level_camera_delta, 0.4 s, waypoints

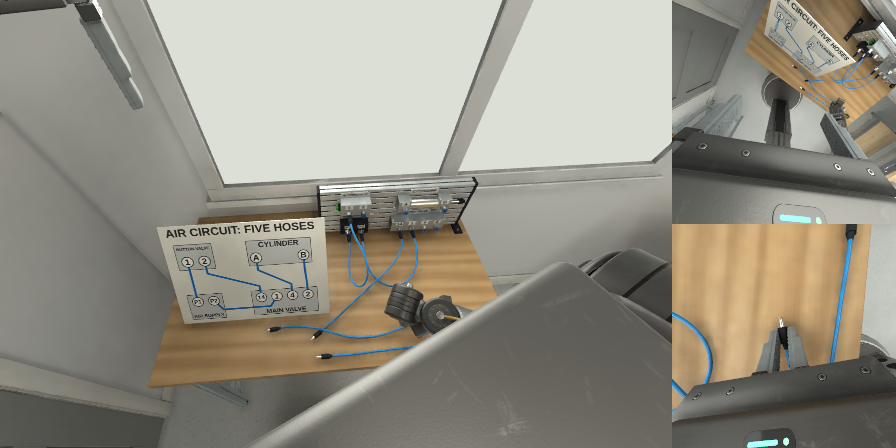R 245 782 285, 44 88 16, 34 0 -94, 12. L -255 130 243, 0 100 0, 89 0 46, 110. Base. Head -27 51. Camera 808, 0 78 63, 100 0 0

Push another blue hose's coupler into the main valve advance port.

R585407587497452495488 L500500500 B500500500 E500499
